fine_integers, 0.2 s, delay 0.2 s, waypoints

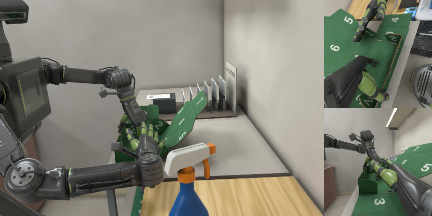R 463 -149 865, -51 65 -56, 38 76 53, 46, tips 69 88 86, 34 143 97, 5 154 102, -22 142 101, -50 121 83. L 434 3 854, -28 18 -94, -76 56 33, 95, tips 15 7 123, 24 -105 125, 6 -101 124, -10 -40 66, -21 -39 60. Base. Camera 606 -1010 1272, -4 96 -29, 100 3 -7
46322,-14916,86518,-2413,-23029,-8753,4591,6907,8774,8627,3351,14333,9689,538,15399,10181,-2238,14184,10105,-5045,12086,8337,43428,308,85365,13337,-26257,-4387,9514,1522,742,12281,2399,-10488,12454,611,-10056,12412,-991,-4031,6585,-2149,-3882,5987,0,0,0

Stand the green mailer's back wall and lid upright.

45491,-15425,84117,-1093,-24873,-8553,4812,6900,8707,8666,3448,14621,9303,538,15689,9793,-2305,14932,9091,-5060,12403,7924,43269,574,83622,12991,-26033,-4879,9595,1237,543,12294,2402,-11137,12154,826,-12709,11916,-995,-4063,6649,-2168,-3895,6082,3,-39,0
